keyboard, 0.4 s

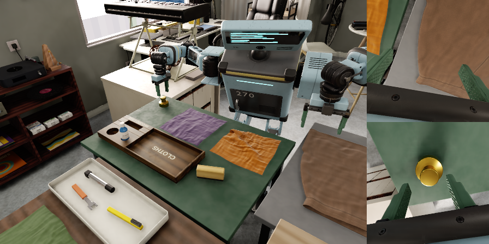R -161 664 1329, 0 100 0, -65 0 -76, 60. L 477 548 745, 0 100 0, 90 0 -44, 110. Base. Camera 755, -3 55 83, 100 6 0

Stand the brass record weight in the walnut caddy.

R> a2 f36 s1
